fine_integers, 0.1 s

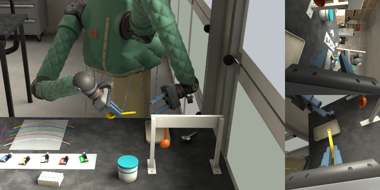R 545 465 130, -48 51 -72, 81 57 -13, 9. L 449 583 156, 92 -27 -27, 20 -27 94, 45. Camera 1632 1374 900, -73 -53 -43, -59 80 2
54528,46550,13007,-11535,-20995,-2983,864,44940,58303,15562,16968,10217,10146,4471

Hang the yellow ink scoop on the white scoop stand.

53755,46655,15408,-11514,-19229,-2528,0,44766,57640,16974,16700,8913,11343,4471
